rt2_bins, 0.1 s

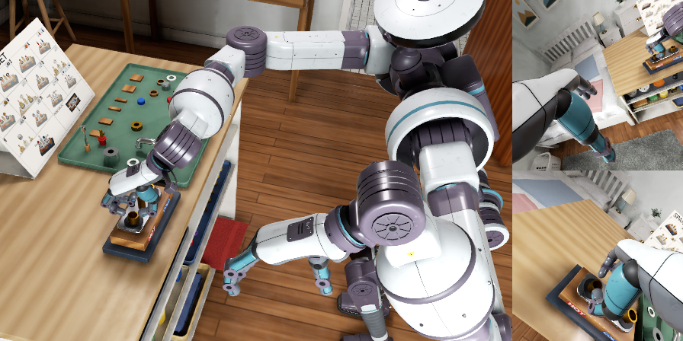R 798 304 929, 0 -1 -100, 100 2 0, 15, tips 24 34 133, 26 83 135, 9 54 92. L 451 679 1229, 1 0 -100, -100 0 -1, 119, tips 21 14 152, 30 -130 154, 6 -130 154. Camera 505 1171 1927, 0 -73 -68, -100 -6 6

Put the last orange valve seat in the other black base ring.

0 128 128 132 128 128 128 225 128 128 128 128 128 128 128 128 128 128 128 128 128 128 128 0 128 128 128 128 128 128 128 128 128
